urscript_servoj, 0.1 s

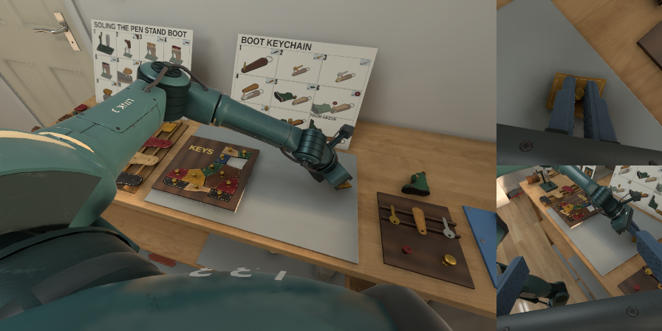R joints 71 108 -55 126 -15 63 -67, 300 -248 373, 20 91 -36, 98 -20 3, 110. L joints 81 29 -107 93 -132 37 50, 565 38 32, 52 -38 -76, -60 -80 0, 10. Torso joints 396. Base. Head 32 47. Camera 97 42 503, 58 36 -73, 53 -85 0
servoj([1.2449, 1.8803, -0.9524, 2.2071, -0.2639, 1.1053, -1.1739]) # right
rq_move(0) # right
servoj([1.4125, 0.5136, -1.8729, 1.6164, -2.3075, 0.6439, 0.8801]) # left
rq_move(232) # left
set_torso([0.396])
set_base([0.000, 0.000, 0.0000])
set_head([0.5611, 0.8230])

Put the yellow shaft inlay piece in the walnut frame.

servoj([1.2453, 1.8813, -0.9528, 2.2077, -0.2632, 1.1055, -1.1747]) # right
servoj([1.4299, 0.5203, -1.8678, 1.6325, -2.2886, 0.6569, 0.8724]) # left
rq_move(255) # left
